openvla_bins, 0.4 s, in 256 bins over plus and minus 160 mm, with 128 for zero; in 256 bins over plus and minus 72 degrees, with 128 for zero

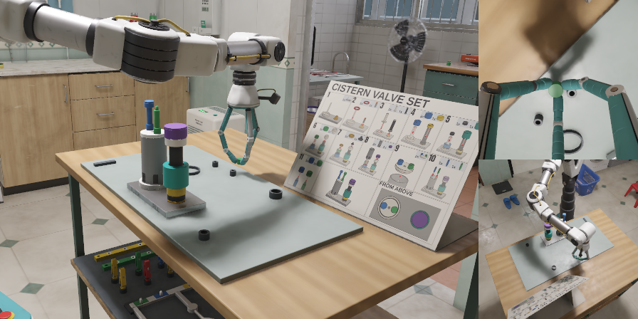R 6 1 1256, -3 95 31, -62 22 -75, 15, tips 0 -16 199, 9 6 199, -14 8 199. Base. Camera 1240, 3 -95 -31

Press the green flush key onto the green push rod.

90 74 75 128 122 126 1 128 128 128 129 128 128 128 128 128 128 128 128
